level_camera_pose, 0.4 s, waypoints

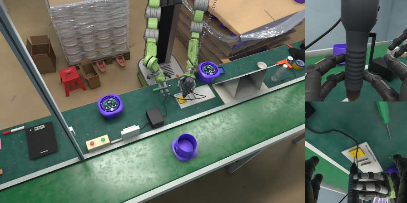R 192 1235 927, 52 86 -5, 8 1 100, 126, tips 18 -74 147, 18 74 147, -18 74 147, -18 -74 147. L 325 1250 910, -27 1 -96, -96 -4 27, 65, tips 18 57 149, 18 -25 146, -18 -25 145, -18 19 146. Base. Camera 1400, 6 84 54, 100 -8 0
R548809482552586495508501600126t500500500i500500500m500500500r500500500 L581812477473501404404496527065t500500500i500500500m500500500r500500500 B500500500

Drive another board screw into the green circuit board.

L579814477473502404404496527051t500501499i500512497m500547472r500452466 B501500500
